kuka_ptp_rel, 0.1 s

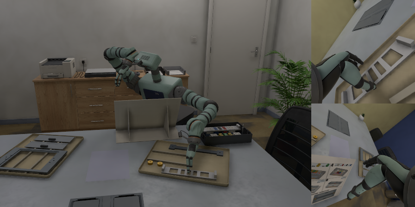R joints 161 50 -91 99 -108 103 -132, 486 4 349, 0 0 -100, 100 0 0, 81, tips 13 -10 103, 18 89 104, 3 90 105. L joints 66 86 -45 64 95 -63 41, 648 591 45, 0 0 -100, -91 -41 1, 43, tips 13 -1 104, 13 -77 105, 5 -36 63. Torso joints 89. Base. Camera 1639 1139 742, -76 -58 -31, -61 80 0

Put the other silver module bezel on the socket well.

L: PTP_REL {A1 -0.28, A2 -0.16, A3 -0.06, A4 0.05, A5 -0.28, A6 0.40, A7 0.08}
L: GRIP(42.3)
